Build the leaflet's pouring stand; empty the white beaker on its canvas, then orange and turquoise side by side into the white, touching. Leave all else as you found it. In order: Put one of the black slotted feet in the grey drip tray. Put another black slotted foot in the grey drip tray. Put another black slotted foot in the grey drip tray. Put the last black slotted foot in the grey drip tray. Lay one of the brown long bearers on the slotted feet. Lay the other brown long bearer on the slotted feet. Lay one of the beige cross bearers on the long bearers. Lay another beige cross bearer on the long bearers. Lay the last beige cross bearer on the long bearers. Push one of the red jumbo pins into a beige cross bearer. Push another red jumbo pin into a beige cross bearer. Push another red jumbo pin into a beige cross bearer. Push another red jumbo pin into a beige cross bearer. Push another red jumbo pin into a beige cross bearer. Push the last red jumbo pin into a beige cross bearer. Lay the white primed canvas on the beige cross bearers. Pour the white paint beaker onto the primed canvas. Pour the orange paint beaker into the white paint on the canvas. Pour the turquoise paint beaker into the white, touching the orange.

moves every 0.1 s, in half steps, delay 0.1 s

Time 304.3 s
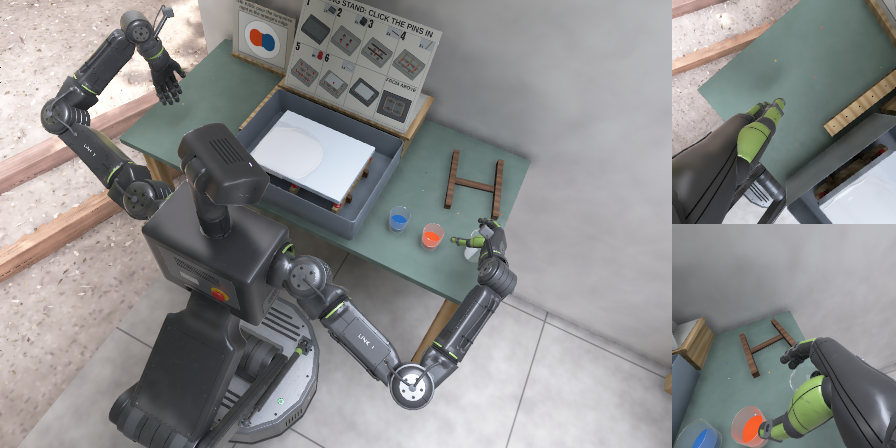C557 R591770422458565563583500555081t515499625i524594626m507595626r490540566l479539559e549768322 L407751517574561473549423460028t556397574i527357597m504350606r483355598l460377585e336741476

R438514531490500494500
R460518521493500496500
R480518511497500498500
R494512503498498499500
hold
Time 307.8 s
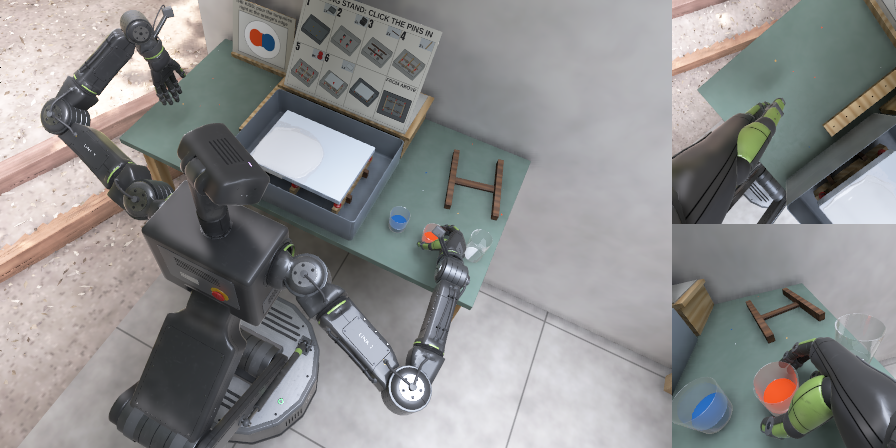C557 R579794430461570559583500555065t515505625i524585626m507584626r490540566l479539559e547767319 L407751517574561473549423460028t556397574i527357597m504350606r483355598l460377585e336741477

Ri500495500m500495500
Rt500503500i500495500m500494500
Rt500503500i500495500m500494500
Ri500495500m500494500
Rt500503500i500495500m500494500
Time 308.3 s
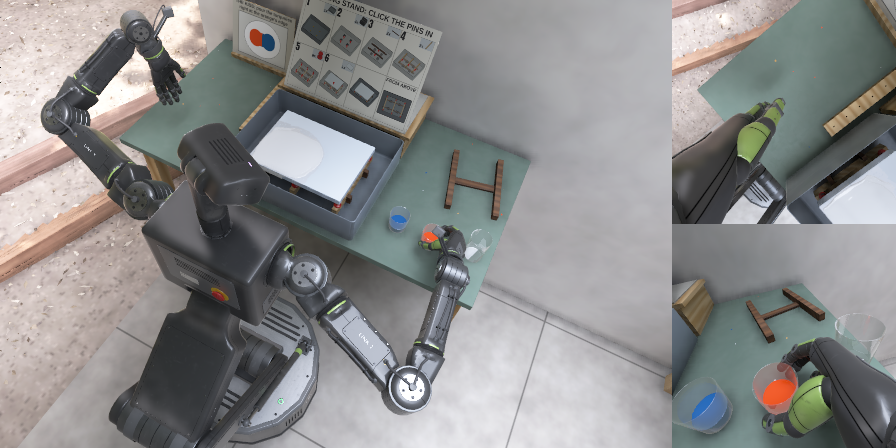C557 R579794430461570559583500555053t515509625i524578626m507575626r490540566l479539559e547767319 L407751517574561473549423460028t556397574i527357597m504350606r483355598l460377585e336741477

Rt500504500i500495500m500494500
Rt500499500i500494500m500499500
Ri500494500m500500499
Rt500506499i500498499m500496498
Rt501515499i499497499m500492498r500500498l500500498
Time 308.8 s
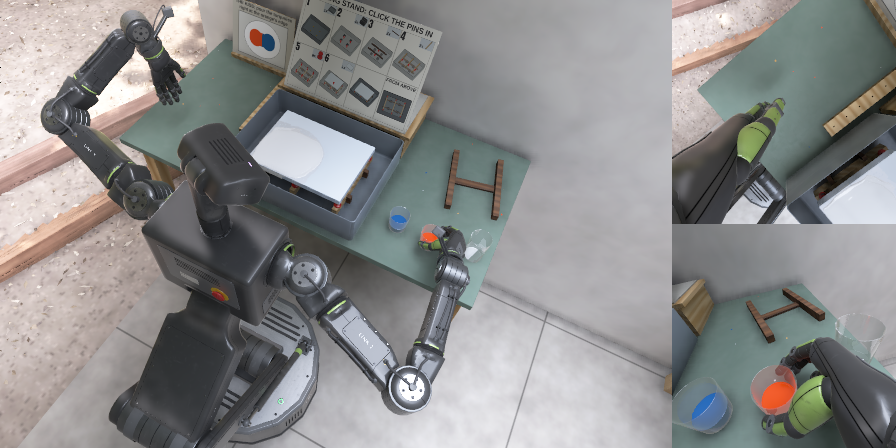C557 R579794430461570559583500555050t515507625i524572626m507572625r490540566l479539559e547767319 L407751517574561473549423460028t556397574i527357597m504350606r483355598l460377585e336741477

Rt501521498i499494498m499490497r500500497
Rt501519498i499492498r500500497l501500497
R500492500t501519498i499490498m499489497r500500497
R500478500r500500497l501500498
R499458502500498500500r500500497l500500498
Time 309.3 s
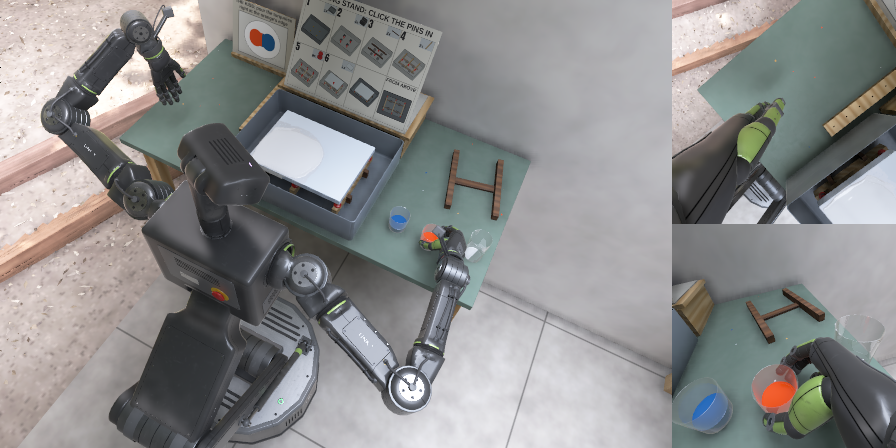C557 R579791430461570559583500555046t515510624i524572625m506571625r490540561l479539556e547767319 L407751517574561473549423460028t556397574i527357597m504350606r483355598l460377585e336741477

R501438503500492500500
R502422504500488500500r500501497l500500498e520500521
R502414504500484500500
R493416508500482500500t500519498i499492499l500501498
R481428517500480500500r499501498l500501498
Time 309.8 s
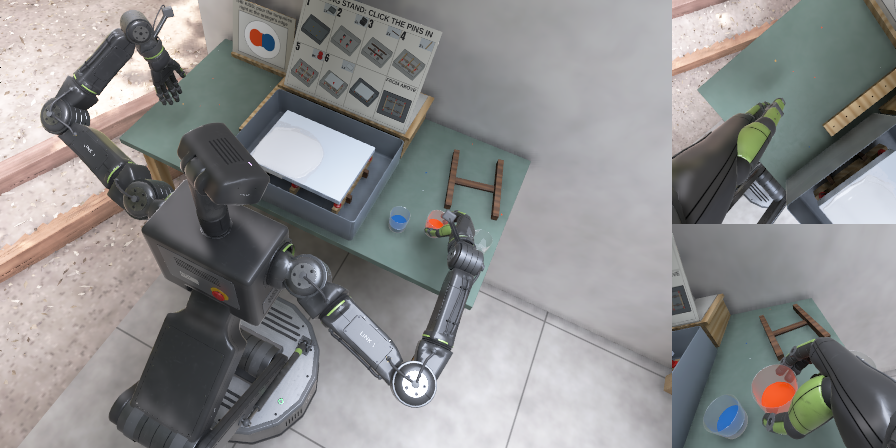C557 R579772431455570555577500564046t515510624i524572625m506571625r490541558l479540553e552765324 L407751517574561473549423460028t556397574i527357597m504350606r483355598l460377585e336741476

R463440532500478500500
R442450547500476500500
R424462558500474500500r500502499l500501499
R417474563500474500500
R416482564500476500500
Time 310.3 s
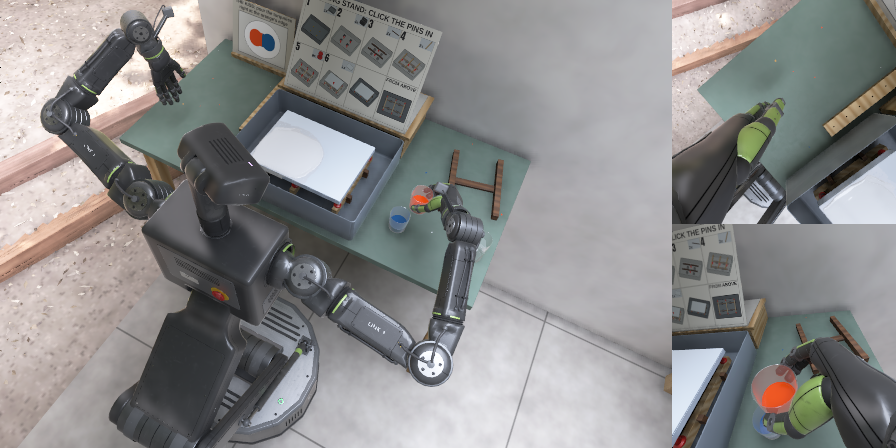C557 R562760443444571543561500580046t515510624i523572626m506571625r490543556l478541551e561758335 L407751517574561473549423460028t556397574i527357597m504350606r483355598l460377585e336741476

R413488565499476502500
R413492565499476502500
R413494565502478501500
R414496563502478501500
R414498563500478500500e521462575
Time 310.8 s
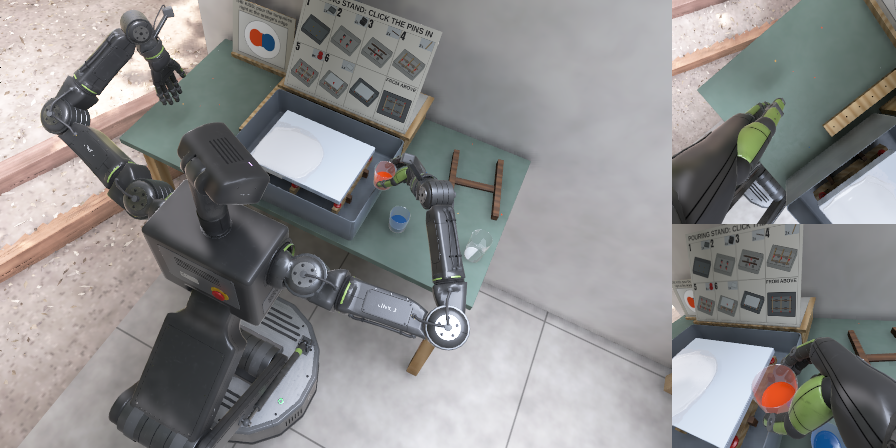C557 R536758462435571528540500592046t515510624i523572626m506571625r490543556l478542551e569750352 L407751517574561473549423460028t556397574i527357597m504350606r483355598l460377585e336741476

R414498563500480500500
R414498563502480501500
R413500565502478501500
R413500565500478500500
R414500563500478500500e492466600
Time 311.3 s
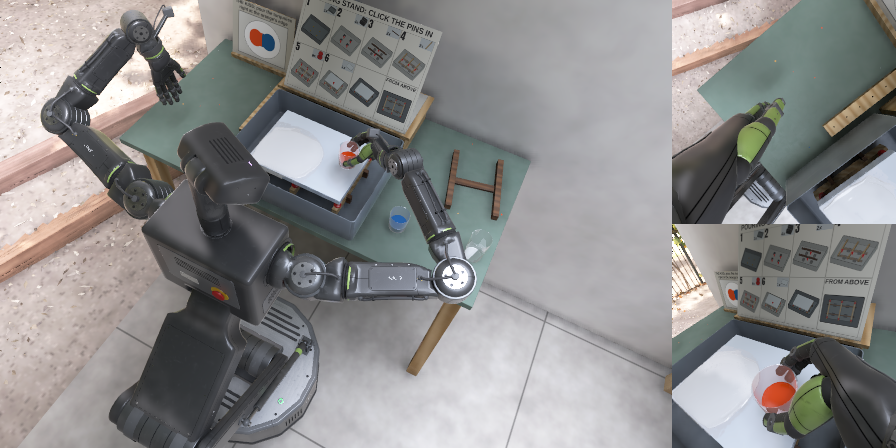C557 R515758477431571515522500597046t515510624i523572626m506571625r490543556l478542551e572741377 L407751517574561473549423460028t556397574i527357597m504350606r483355598l460377585e336741476

R414502563502478501500 Lm500501500
R415502562502480501500 Lm500497496
R419504559500480500500
R429506551500482500500
R443510541502484501500
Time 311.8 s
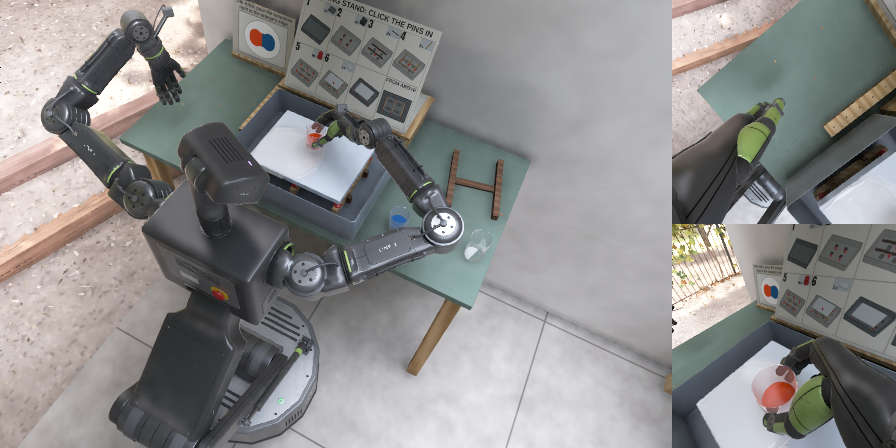C557 R492760493430571501503501600046t515510624i523572626m506571625r490543556l478542551e566737404 L407751517574561473549422460028t556397574i527357597m504350607r483355598l460377585e336741477

R462512526502488501500
R481516512502492501500e490506524
R496520502502494497500
R503518499501492491500t499520498i499491498m501490497
R502510501502492485500
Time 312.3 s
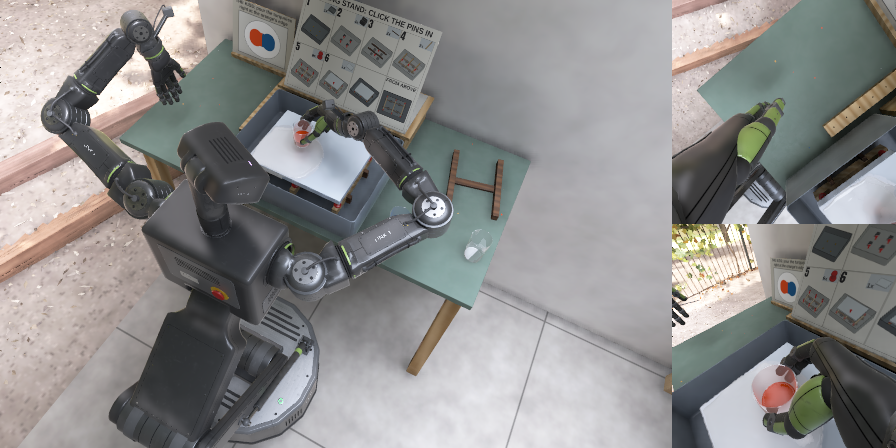C557 R487765497432573495493500600046t514510624i523572626m506571625r490543556l478542551e563738411 L407751517574561473549422460028t556397574i527357597m504350606r483355598l460377585e336741477

R499500502504492477500
R500494500504492470500
R500494500503490467500t502519498i499492498
R502496501506490466500
R500496500507490465500
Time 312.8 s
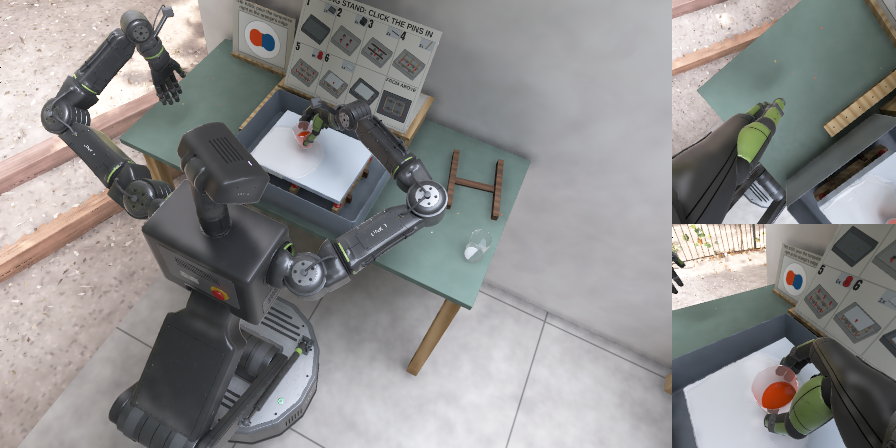C557 R488765498454588493485500599046t514510624i523571625m507571625r490543556l478542551e559731416 L407751517575561473549422460028t556397574i527357597m504350606r483355598l460377585e336741477

R498498499507490465500
R497498501507488465500e473460514
R497500501508490467500
R496498500507492472500
R498500499506494478500
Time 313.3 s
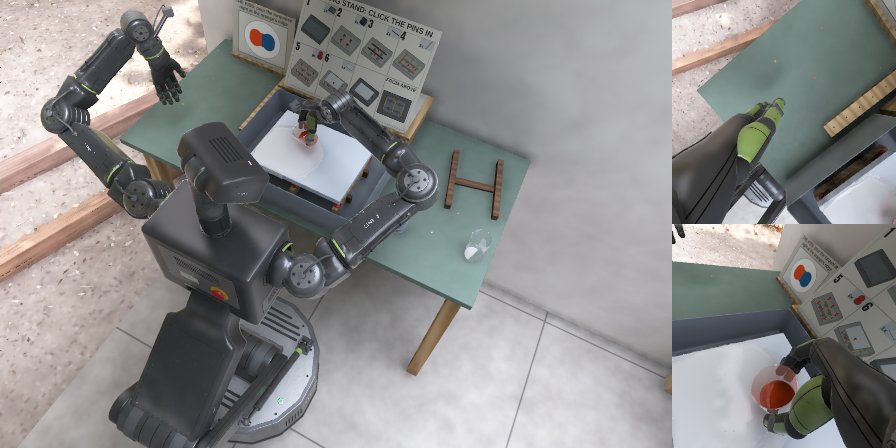C557 R488766499483599496476500597046t514510624i524571625m507571625r490543556l478542551e552722419 L407751517575561473549422460028t556397574i527357597m504350606r483355598l460377585e336741477

R498500499505494484500
R499498497503496490500t502520498m499489497
R499498497
hold
hold
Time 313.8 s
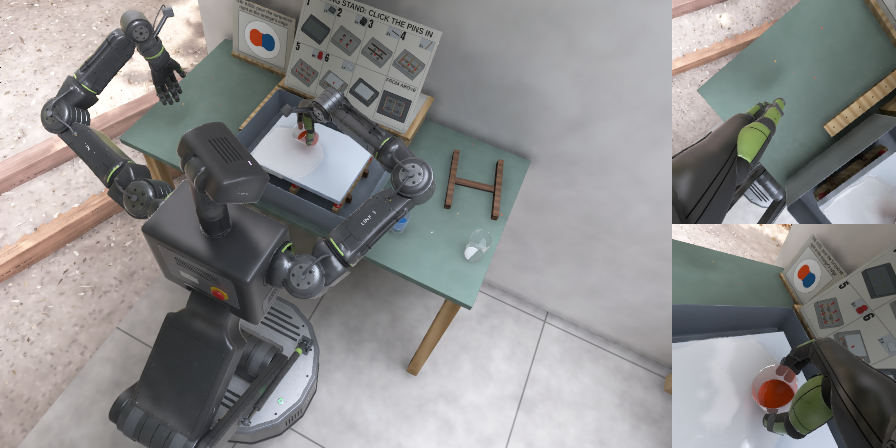C557 R488766499492600498473500596046t515510625i523571625m506570626r490543556l478542551e550720420 L407751517574561473549422460028t556397574i527357597m504350606r483355598l460377585e336741477

hold
hold
hold
R501496494
hold
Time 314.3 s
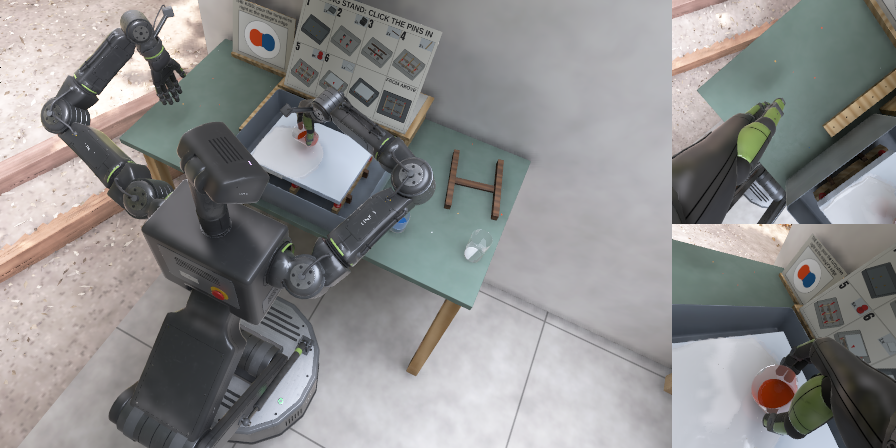C557 R488766499491600498473500596046t515510625i523571625m506570626r490543556l478542551e550720420 L407751517574561473549422460028t556397574i527357597m504350606r483355598l460377585e336741477

hold
hold
hold
hold
hold
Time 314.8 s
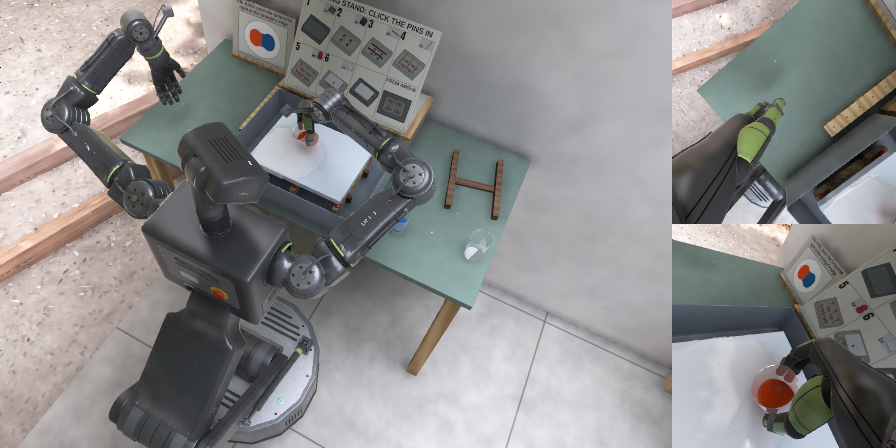C557 R488766499491600498473500596046t515510625i523571625m506570626r490543556l478542551e550720420 L407751517575561473549422460028t556397574i527357597m504350606r483355598l460377585e336741477

hold
hold
hold
hold
R494498494
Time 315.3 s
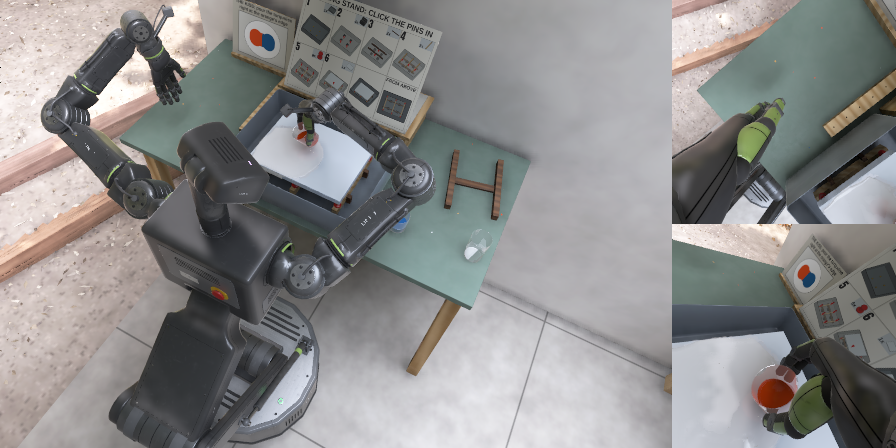C557 R488766499491600498473500596046t515510625i523571625m506570626r490543556l478542551e550720420 L407751517575561473549422460028t556397574i527357597m504350606r483355598l460377585e336741477

R486496492499500497500
R484496495505496484500
R489498498510490471500
R490500497511488465500
R492502498511490465500
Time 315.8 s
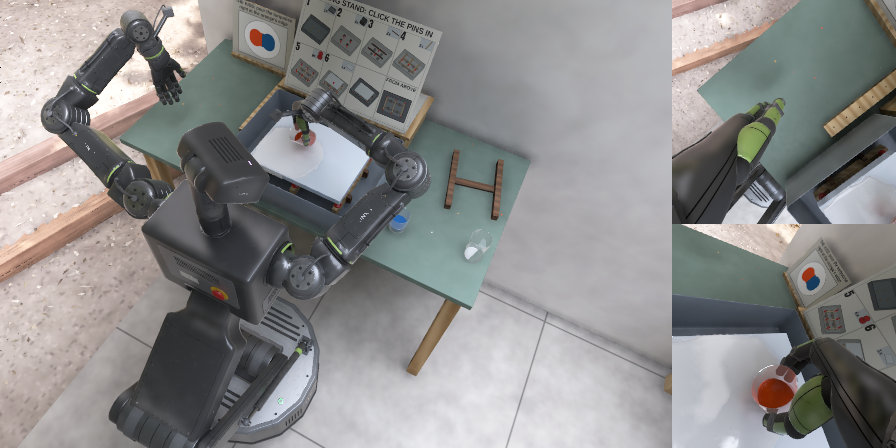C557 R485766499509600503468500595046t515510625i523571625m506570626r490543556l478542551e545715422 L407751517575561473549422460028t556397574i527357597m504350606r483355598l460377585e336741477

R492502498512490468500e465466508
R493502496513490470500
R493500496513490470500
R491500495512490472500
R491500495512492475500
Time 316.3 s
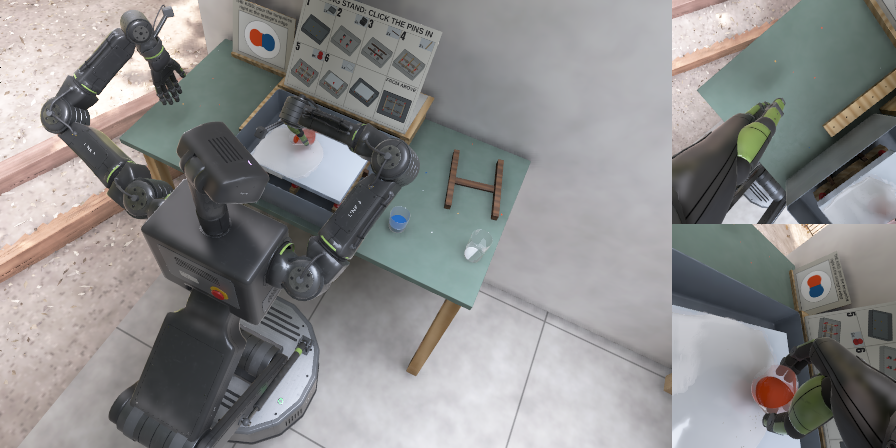C557 R483767499538591517459500591046t515510625i523571625m506570626r490543556l478542551e537708424 L407751517574561473549422460028t556397574i527357597m504350606r483355598l460377585e336741477

R491500495511492477500
R491500495512492475500
R491498495512492475500
R492498493512490475500
R492496493514490476500
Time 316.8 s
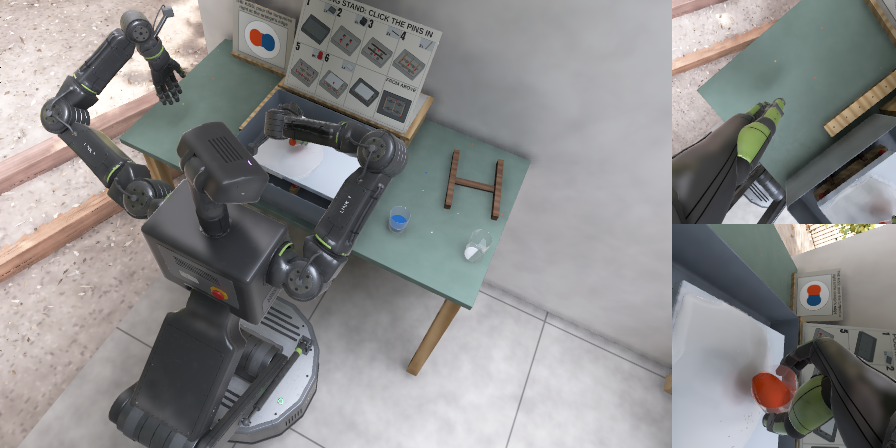C557 R482766499554579529452500588046t515510625i523571625m506570626r490543556l478542551e530703425 L407751517575561473549422460028t556397574i527357597m504350606r483355598l460377585e336741477

R491498492515492474500e464480502
R491496492516492472500e459478504
R491496492516490472500e460482505 Lm500501500
R491496492518490473500e462484506 Lm500497496
R492496490518490473500
